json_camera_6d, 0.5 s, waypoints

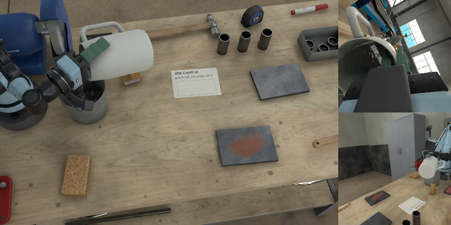R -166 -166 918, 68 -66 32, 16 -30 -94, 14. Camera 967, 0 -49 -87
{"arm": {"position": [-0.166, -0.166, 0.918], "rotation": [-0.721, -0.687, 0.095, 0.157, -0.296, -0.942], "gripper": 0.014}}

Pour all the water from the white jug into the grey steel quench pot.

{"arm": {"position": [-0.175, -0.170, 0.909], "rotation": [-0.765, -0.634, 0.109, 0.082, -0.263, -0.961], "gripper": 0.000}}
